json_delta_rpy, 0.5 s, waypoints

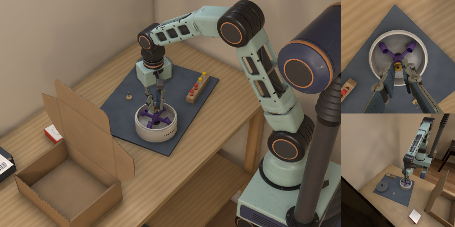R 505 -41 115, 0 0 -100, 47 88 0, 17. Base. Camera -252 1063 1418, 38 -60 -71, -85 -53 -1

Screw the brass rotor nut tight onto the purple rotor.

{"arm": {"position": {"x": 0.3, "y": 0.2, "z": -5.8}, "grip": 0.08}}
